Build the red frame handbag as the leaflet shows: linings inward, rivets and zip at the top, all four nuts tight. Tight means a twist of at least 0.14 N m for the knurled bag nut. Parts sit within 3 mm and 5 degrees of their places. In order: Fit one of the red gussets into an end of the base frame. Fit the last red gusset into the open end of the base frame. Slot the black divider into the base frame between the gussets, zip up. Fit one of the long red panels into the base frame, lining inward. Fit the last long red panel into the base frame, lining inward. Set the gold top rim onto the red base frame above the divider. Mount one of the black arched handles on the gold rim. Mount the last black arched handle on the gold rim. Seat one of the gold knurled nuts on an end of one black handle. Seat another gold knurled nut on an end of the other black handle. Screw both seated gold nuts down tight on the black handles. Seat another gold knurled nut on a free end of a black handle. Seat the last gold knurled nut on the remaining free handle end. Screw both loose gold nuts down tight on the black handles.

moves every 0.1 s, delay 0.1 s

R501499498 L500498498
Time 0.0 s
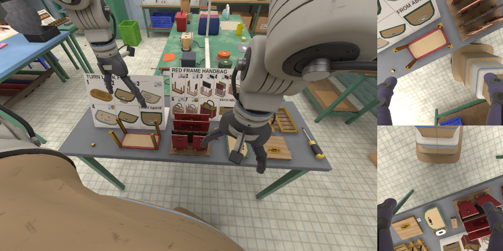C551 R529584292500600500412500547126t500426646i500574647e572502261 L449582346500600500588500453126t500575646i500426647e410492310 E528551

R501496498e500502503 L500496498e504495500
R500489498e501502506 L501489498e507483497
R500481498e501498508 L501480498e509473495
R501475498e499489505 L501473498e509468494
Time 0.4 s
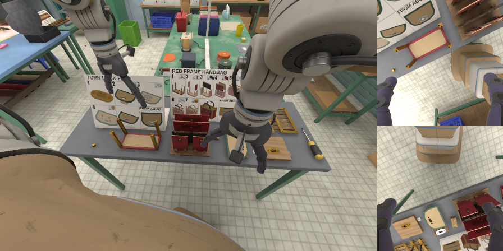C551 R529583292500600500412500547126t500426646i500574647e573506262 L449581346500600500588500453126t500575646i500426647e412489308 E528551

R501473498e498481502 L500473498e509469495
R500475498e497478500 L500475498e508470496
R500481498e498481502 L500481499e507474500
Re499489502 L500490498e506484502
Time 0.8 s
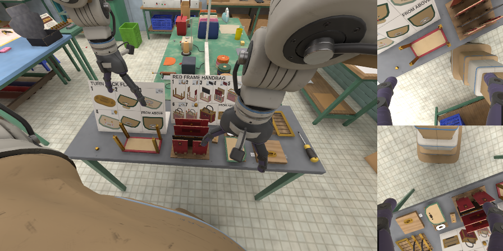C551 R529583292500600500412500547126t500426646i500574647e573507263 L449581346500600500588500453126t500575646i500426647e415486306 E528551

Le504494501
hold
hold
hold
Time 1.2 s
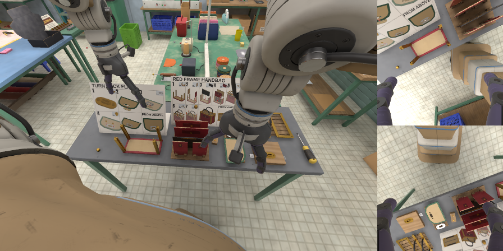C551 R529584292500600500412500547126t500426646i500574647e573507263 L449582346500600500588500453126t500575646i500426647e416485306 E528551

E499500
E484498
L501498499 E455496
E424493
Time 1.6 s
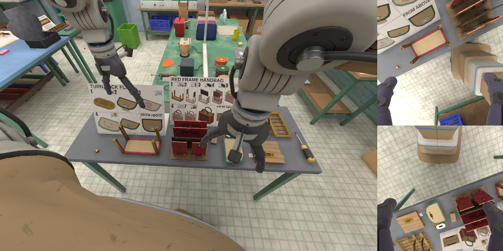C550 R525584293500600500409500542126t500426646i500574647e571507267 L442582343500600500591500458126t500575646i500426647e412485301 E525550

E404491
E406491
E429493
hold
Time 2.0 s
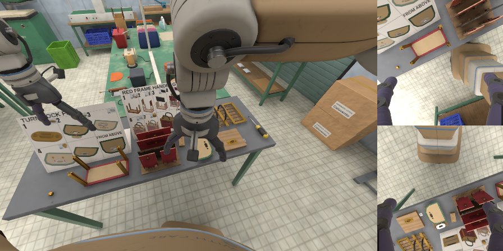C548 R501585297500600500400500506126t500426646i500574647e553508289 L405582313500600500600500494126t500575646i500426647e392486263 E504548

hold
hold
hold
hold
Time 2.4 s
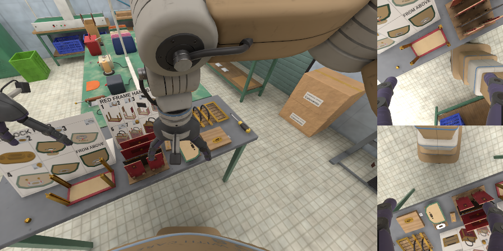C548 R496585297500600500400500500126t500426646i500574647e549508292 L400583307500600500600500500126t500575646i500426647e390486256 E500548

hold
R503499499
R512501500e510498503
R523504501e521495505
R537508503e534490505
R547511504e542487502
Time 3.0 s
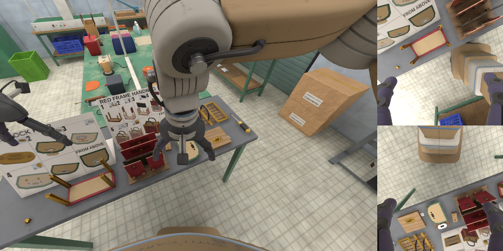C548 R502586297500600500400500500126t500426646i500574647e557506294 L400583307500600500600500500126t500575646i500426647e390486256 E500548

R554512505e546486499
R554512505e546492499
R553512505
R553513505
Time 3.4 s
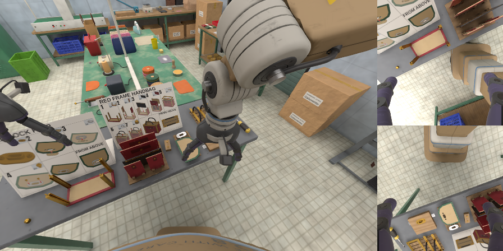C548 R523592300500600500400500500126t500426646i500574647e577503294 L400582306500600500600500500126t500575646i500426647e390486256 E500548

R555513506
R556513506
R555513505
R554513505e543510488
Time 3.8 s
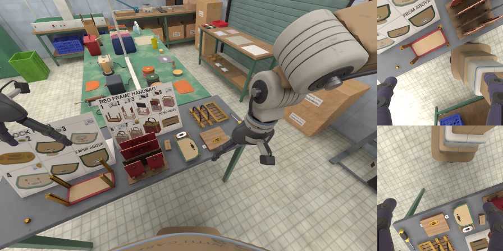C548 R545598303500600500400500500126t500426646i500574647e597508292 L400583306500600500600500500126t500575646i500426647e389486255 E500548

R554512506
R555512506
R553513505
R553513506
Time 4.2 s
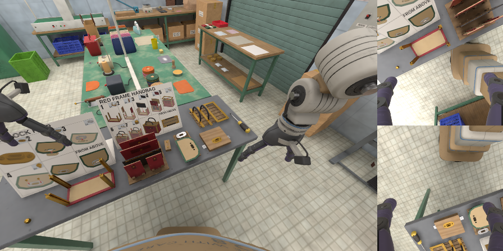C548 R567603306499600499400499500126t500426646i500574647e615513284 L400583306500600500600500500126t500575646i500426647e389486256 E500548

R553512506
R548510505e526511479
R539509503e519508483
R526505503e511505490
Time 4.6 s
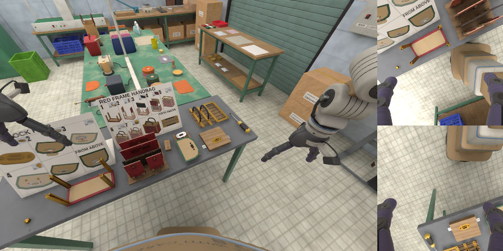C548 R588609308499600499400499500126t500426646i500574647e626519275 L400582306500600500600500500126t500575646i500426647e389486255 E500548

R513502501501500499500e505503496
hold
hold
hold
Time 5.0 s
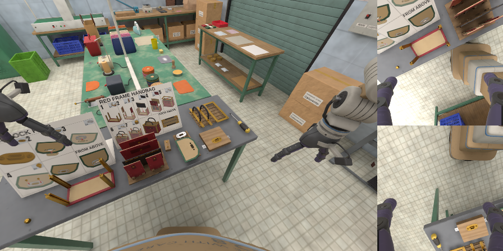C548 R593610309500600500400500500126t500426646i500574647e628520274 L400583307500600500600500500126t500575646i500426647e389486256 E500548

hold
hold
R499497499
R499497498
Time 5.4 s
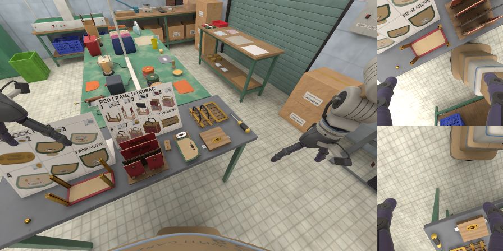C548 R593610309500600500400500500126t500426646i500574647e628519274 L400583307500600500600500500126t500575646i500426647e389486256 E500548

hold
hold
hold
B502499502
B507497509
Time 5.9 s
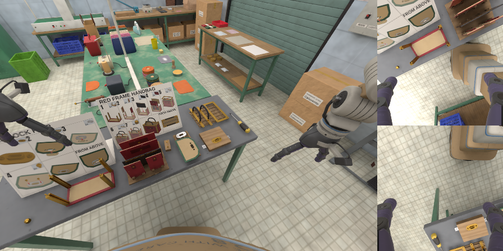C548 R593610309500600500400500500126t500426646i500574647e628519274 L400583307500600500600500500126t500575646i500426647e389486256 E500548

B514495519
B522492529
B529489538
B535487545
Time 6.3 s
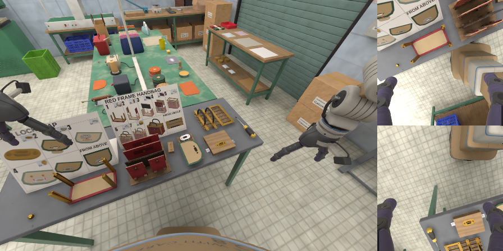C548 R593610310500600500400500500126t500426646i500574647e628519275 L400583307500600500600500500126t500575646i500426647e390487257 E500548

B540486551
B543486555
B545485557
R499498499 B544485556
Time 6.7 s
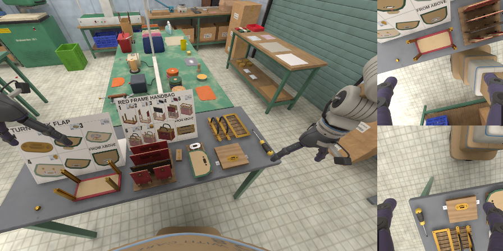C548 R592610309500600500400500500126t500426646i500574647e627519274 L400583307500600500600500500126t500575646i500426647e389486256 E500548

B543485555
B539486550
B534488545
B527491536
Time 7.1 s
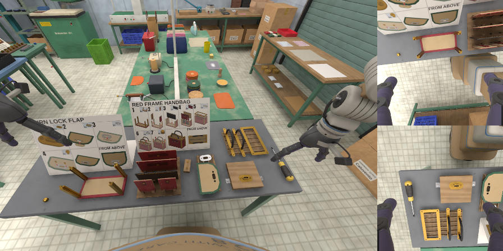C548 R592610308500600500400500500126t500426646i500574647e627519273 L400583306500600500600500500126t500575646i500426647e388486254 E500548

B521492527
B513495516
hold
hold
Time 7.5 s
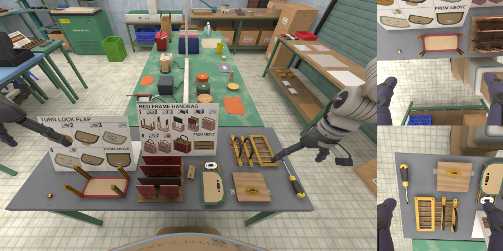C548 R592610308500600500400500500126t500426646i500574647e628519273 L400582306500600500600500500126t500575646i500426647e389486254 E500548

hold
hold
hold
L500499500
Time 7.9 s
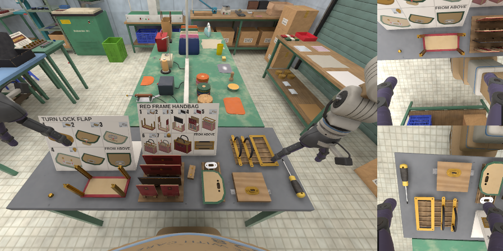C548 R593610309500600500400500500126t500426646i500574647e628519274 L400583307500600500600500500126t500575646i500426647e389486256 E500548

L498498498501498500500
L493497496502495500500
L486497495503490499500
L479497493503486498500
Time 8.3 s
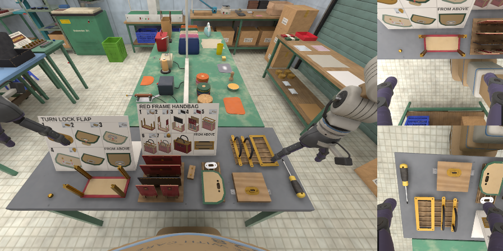C548 R592610309500600500400500500126t500426646i500574647e627519274 L397582306500600502600499507126t500575646i500426647e387487253 E500548

L474498491504481498500e487505482
L471500488505477497500e485507477
L470503485505473495500e480512472
L471508482504472493500e477518471
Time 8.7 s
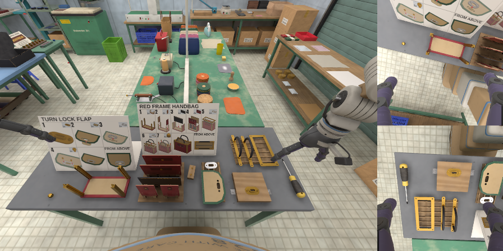C548 R593610309500600500400500500126t500426646i500574647e628519274 L386582302504599509592492538126t500575646i500426647e380491242 E500548

L474514480504469492500
L479521479503468490500
L488528479501468487500e475537474
L498535481499469485500e476543479
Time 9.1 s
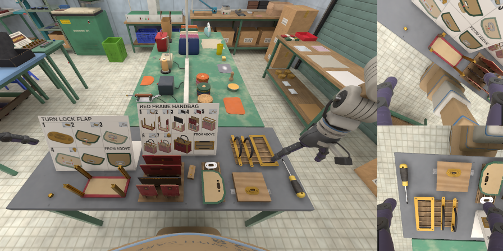C548 R593610309500600500400500500126t500426646i500574647e628519274 L377591295514598517565478573126t500575646i500426647e369503229 E500548

L510540485496471484500e478547486
L522543490494474483500e480552494
L532542495493478484500e484554503
L542539500491482485500e488552513
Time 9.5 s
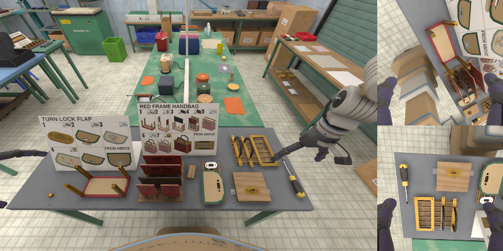C548 R593610309500600500400500500126t500426646i500574647e628519275 L385609291530593519527473593126t500575646i500426647e362523226 E500548

L549536503490486487500e492549522
L553531505489489489500e495544531
L552525506489493493500e500537537
L548520506489496497500e504529542
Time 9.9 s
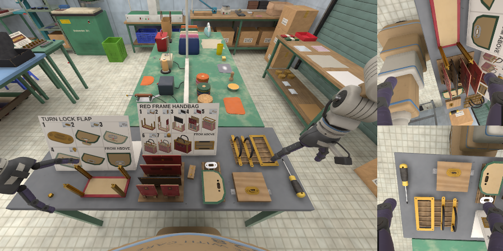C548 R593610309500600500400500500126t500426646i500574647e628519274 L406622293542590510507485599126t500575646i500426647e360541237 E500548

Re499499501 L542515505490498501500e508518545
L535510506491499505500e511508548
L524506506493500509500e513500545
L515504505495500511500e514492541
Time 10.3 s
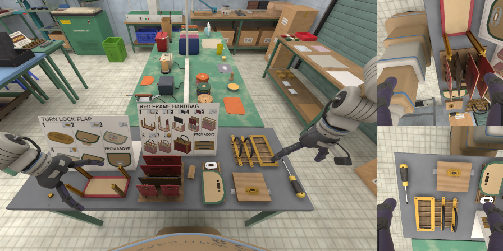C548 R593610309500600500400500500126t500426646i500574647e628519274 L420628295537593499506499600126t500575646i500426647e363546255 E500548

L506501506497500513500e515486539
L498498507498499514500e516482534
L493496508500498515500e516480529
L490495509501498514500e515479525
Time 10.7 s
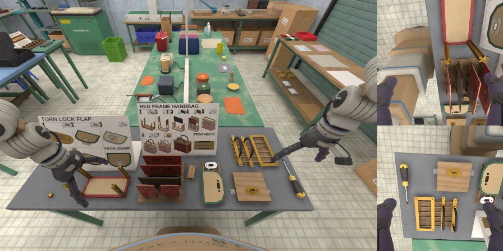C548 R592610309500600500400500500126t500426646i500574647e628519274 L420629298519598496504503600126t500575646i500426647e369539268 E500548

L487494508502499513500e515482520
L487492507502498511500e512483515
L489494505502498509500e509487511
L492495504502499506500e509491509
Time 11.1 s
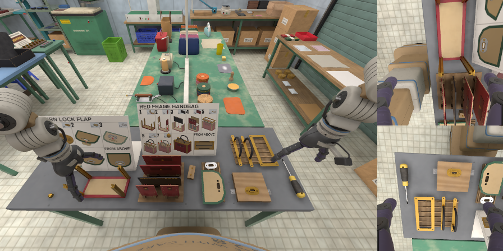C548 R593610309500600500400500500126t500426646i500574647e627519274 L414626302504600499501501600126t500575646i500426647e374532274 E500548

L495497502501500504500
hold
hold
hold
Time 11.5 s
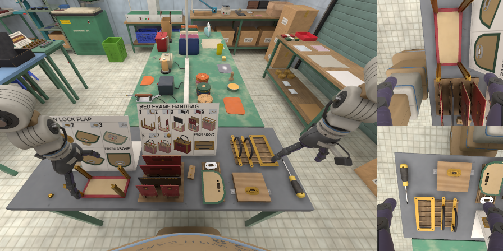C548 R593610309500600500400500500126t500426646i500574647e628519274 L413626303500600500501500600126t500575646i500426647e375531275 E500548

hold
L500498498
L500497497
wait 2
L501499499t500499500i500501500
L503500499t500488500i500512500
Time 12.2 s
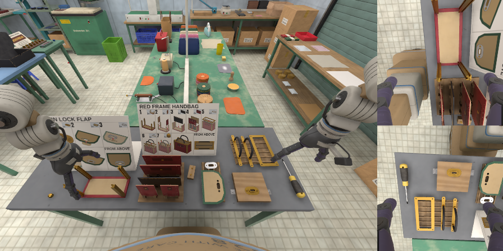C548 R593610309500600500400500500126t500426646i500574647e628519274 L413625302500600500501500600126t500575646i500426647e375531275 E500548

L506501499i500512500
L508502499t500489500i500511500
L509503499t500493500i500511500
L510503499t500494500i500511500
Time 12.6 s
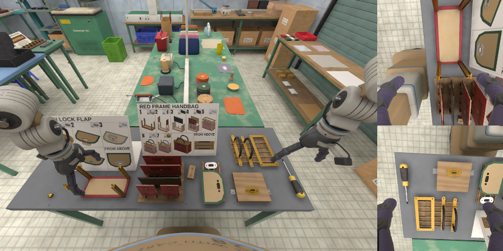C548 R593610309500600500400500500126t500426646i500574647e628519274 L415626302500600500501500600105t500561646i500439647e376531277 E500548

L511503498t500495500i500511500
L513503498t500494500i500511500
L515504499t500493500i500511500
L516505499t500492500i500511500
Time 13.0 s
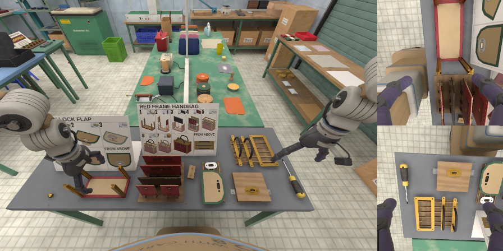C548 R593610309500600500400500500126t500426646i500574647e628519274 L420628302500600500501500600084t500554647i500453647e380532281 E500548

L516505499t500492500i500511500
L516505499t500492500i500512500
L516505499t500492500i500512500
L517506498t500493500i500512500
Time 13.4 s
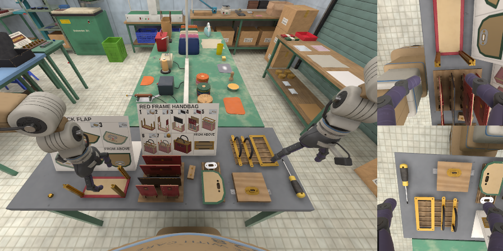C548 R593610309500600500400500500126t500426646i500574647e627519274 L427631302500600500501500600061t500544646i500466647e385534286 E500548

L517506499t500489500i500513500
L517506499500499500500t500488500i500506500
L518506499t500488500i500506500e518502513
L518506498t500487499
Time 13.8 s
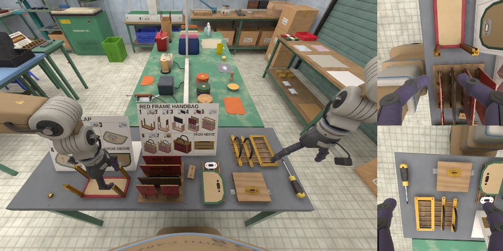C548 R593610309500600500400500500126t500426646i500574647e627519274 L434634302500600500500500600036t500531647i500478647e391536291 E500548

L517505499t500494498i500512497
L517505499t500495500i500501500
L517505499t500494499i500509497
L517506498t500498501i500496501
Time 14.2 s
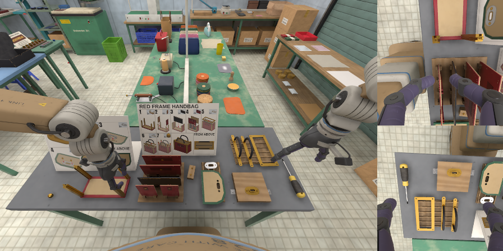C548 R592610309500600500400500500126t500426646i500574647e627519274 L441636302499600500500500600020t500522646i500484646e398538295 E500548

L516506498i500496501
L515505499
L515505499
L515505499
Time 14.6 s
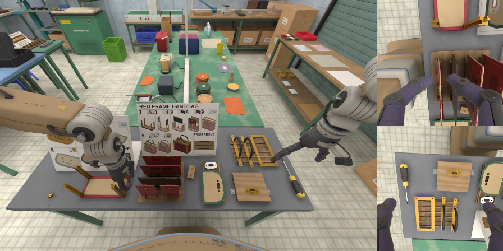C548 R592610309500600500400500500126t500426646i500574647e627519274 L448639302500600500500500600022t500520646i500481647e405540298 E500548

L514505499
L512504499
L510503499
L507502499
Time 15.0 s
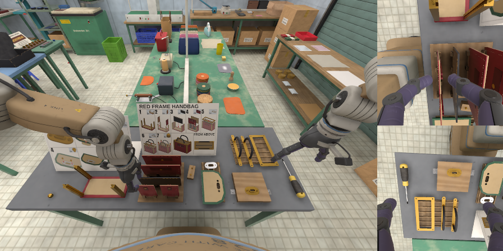C548 R592610309500600500400500500126t500426646i500574647e627519274 L454642302499600500500500600022t500520646i500481647e410543300 E500548

L506501499
L506501499
L505501498
L503501498
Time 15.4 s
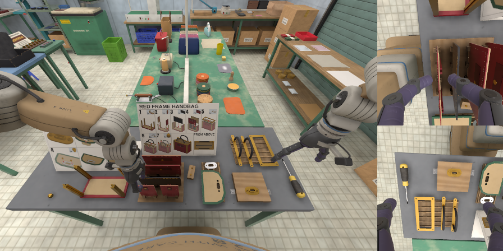C548 R592610309500600500400500500126t500426646i500574647e627519274 L457643302500600500500500600022t500520646i500481647e413544301 E500548

hold
hold
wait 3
L498499500
hold
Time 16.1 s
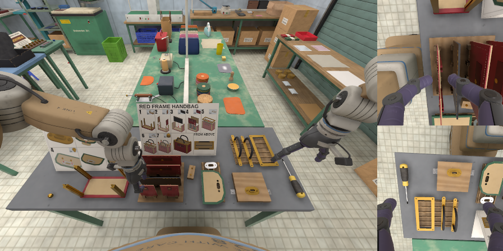C548 R592610309500600500400500500126t500426646i500574647e627519274 L458643302500600500500500600022t500520646i500481647e413544301 E500548

hold
hold
L498508498
L497518498501500499500
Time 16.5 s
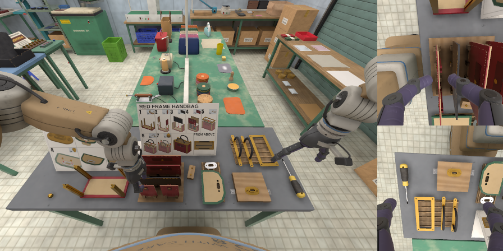C548 R592610309500600500400500500126t500426646i500574647e627519274 L457644302500600500500500600022t500520646i500481647e413545301 E500548

L497524498
L498524499
L499520499
L499515498
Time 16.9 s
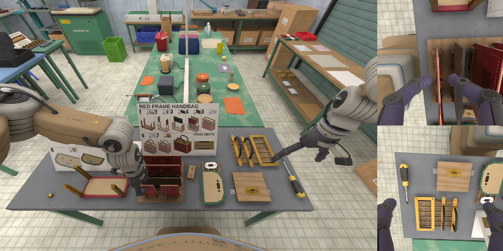C548 R592610309500600500400500500126t500426646i500574647e627519274 L457654302500600500500500600022t500520646i500481647e413552300 E500548

L499507498
L499502499
hold
L499499499500500500500
Lt500494500i500506500
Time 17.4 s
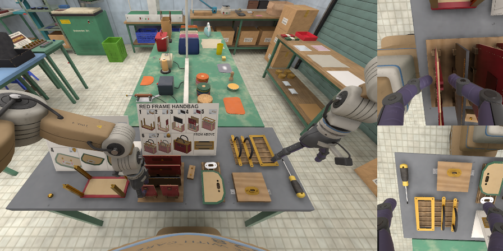C548 R592610309500600500400500500126t500426646i500574647e627519274 L457656302500600500500500600022t500520646i500481647e413554300 E500548

hold
Lt500494500i500506500
Lt500494500i500506500
Lt500494500i500506500
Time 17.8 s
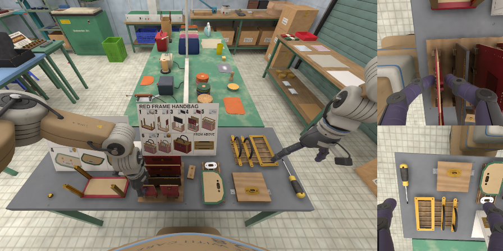C548 R592610309500600500400500500126t500426646i500574647e627519274 L457656302500600500500500600009t500513646i500487647e413554300 E500548

Lt500494500i500506500
Lt500496498i500507497
Lt500490494i500517491
Lt500483490i500527484
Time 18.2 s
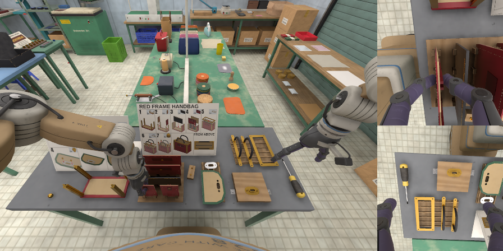C548 R592610309500600500400500500126t500426646i500574647e627519274 L457656302500600500500500600004t500510646i500490647e413554300 E500548

Lt500481490i500527484
Li500527485
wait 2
L499488499e501489502
L499475499
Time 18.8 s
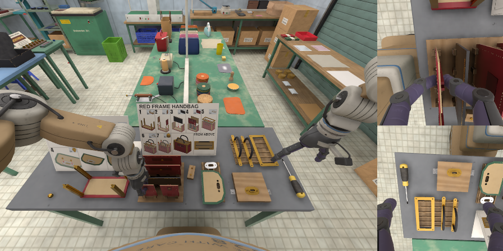C548 R592610309500600500400500500126t500426646i500574647e627519274 L457655302500600500500500600002t500510646i500491646e413552300 E500548

L499463499
L499456499
L500453499
L499451499
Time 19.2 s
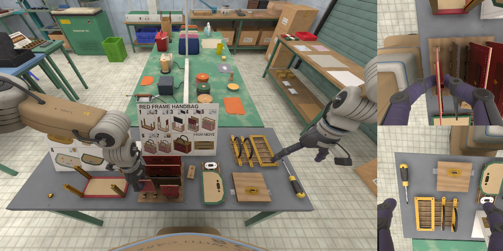C548 R592610309500600500400500500126t500426646i500574647e627519274 L457638302501600501500499600002t500510646i500491646e411541301 E500548

L499452499
L498454499
L493461499499503500500e492469492
L487469500499506500500e487475490
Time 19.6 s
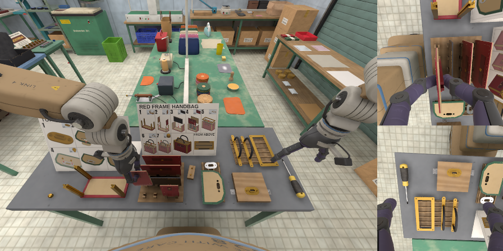C548 R592610309500600500400500500126t500426646i500574647e627519274 L456620302501600501501499600002t500510646i500491646e408527298 E500548

L478479501499512500500
L472489502500517501500
L467495502500519501500
L465496503500519500500
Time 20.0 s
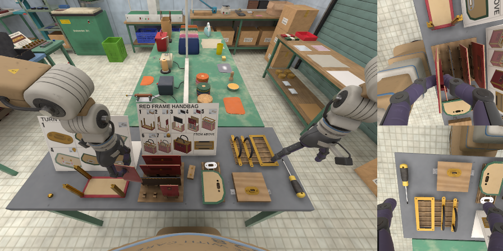C548 R592610309500600500400500500126t500426646i500574647e627519274 L445614304500600501522499597002t500510646i500491646e398522293 E500548

L465497503499519500500
L464497503500520500500
L465497503500520501500
L465497503500520501500
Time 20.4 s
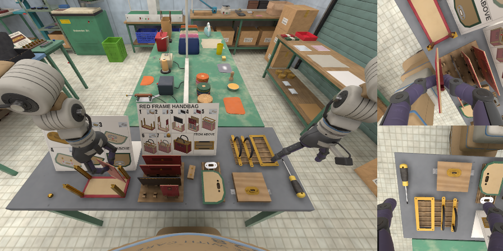C548 R593610309500600500400500500126t500426646i500574647e628519274 L431613305501600500548500588002t500510646i500491646e386523285 E500548

L465497502500520500500
L466497502501520500500
L465497503501520500500e483500481
L465497503500520501500e487499484
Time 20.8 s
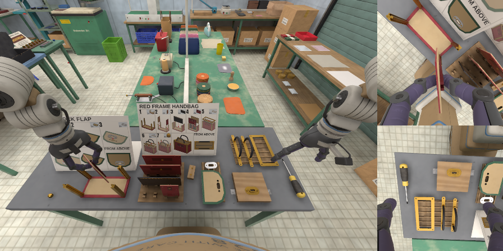C548 R593610309500600500400500500126t500426646i500574647e628519274 L417613307501600500571499570002t500510646i500491646e377524276 E500548

L466497503500520501500e487501484
L466497503500520501500e487502484
L466497503500520500500e489502485
L466497503500520500500
